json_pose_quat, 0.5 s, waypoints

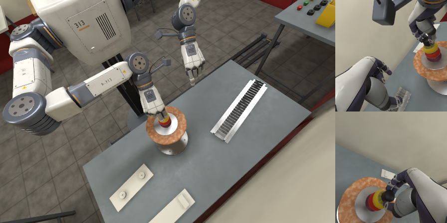R 501 15 1085, 0 1 -100, 96 -26 0, 22, tips 15 27 124, 24 64 125, 6 63 125, -10 42 56, -22 42 51. L 467 198 1126, 12 -6 -99, -91 39 -14, 39, tips 15 -10 124, 15 -83 125, 7 -44 74, -10 -41 66, -21 -39 60. Base. Camera 797 -67 1634, -45 17 -87, 58 80 -15
{"right": {"position": [0.501, 0.015, 1.085], "rotation": [0.003, -0.795, -0.607, -0.005], "gripper": 0.022, "thumb": [0.015, 0.027, 0.124], "index": [0.024, 0.064, 0.125], "middle": [0.006, 0.063, 0.125], "ring": [-0.010, 0.042, 0.056], "little": [-0.022, 0.042, 0.051]}, "left": {"position": [0.467, 0.198, 1.126], "rotation": [0.036, -0.547, 0.834, -0.059], "gripper": 0.039, "thumb": [0.015, -0.010, 0.124], "index": [0.015, -0.083, 0.125], "middle": [0.007, -0.044, 0.074], "ring": [-0.010, -0.041, 0.066], "little": [-0.021, -0.039, 0.060]}, "base": [0.000, 0.000, 0.000]}

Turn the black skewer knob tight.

{"right": {"position": [0.500, 0.016, 1.085], "rotation": [0.000, -0.994, -0.108, -0.002], "gripper": 0.007, "thumb": [0.019, 0.049, 0.117], "index": [0.022, 0.052, 0.121], "middle": [0.006, 0.053, 0.121], "ring": [-0.010, 0.041, 0.057]}, "left": {"gripper": 0.038, "little": [-0.021, -0.039, 0.059]}, "base": [0.000, -0.001, 0.000]}
